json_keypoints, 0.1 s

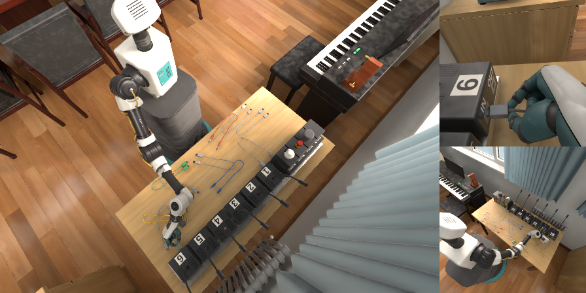R 566 -583 48, 63 -28 -73, -40 -91 1, 0, tips 8 44 120, 15 63 125, 7 45 63, -10 42 56, -22 42 51. Base. Camera 685 -387 1199, -21 28 -94, 81 59 0
{"arm": {"points": [490.7, -549.3, 135.1, 570.0, -574.2, 47.9, 561.9, -592.5, 48.1], "thumb": [8.4, 44.1, 120.1], "index": [15.2, 62.7, 125.3], "middle": [6.9, 44.7, 62.7], "ring": [-10.2, 41.8, 56.5], "little": [-21.9, 41.8, 51.2]}, "base": [0.0, 0.0, 0.000]}

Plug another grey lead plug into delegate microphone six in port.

{"arm": {"points": [492.3, -551.7, 133.8, 573.6, -571.6, 46.5, 561.7, -598.9, 46.8], "thumb": [12.4, 29.1, 123.1], "index": [15.2, 70.7, 125.3], "middle": [6.9, 43.7, 67.7], "ring": [-10.2, 40.8, 58.5], "little": [-21.0, 39.7, 53.2]}}
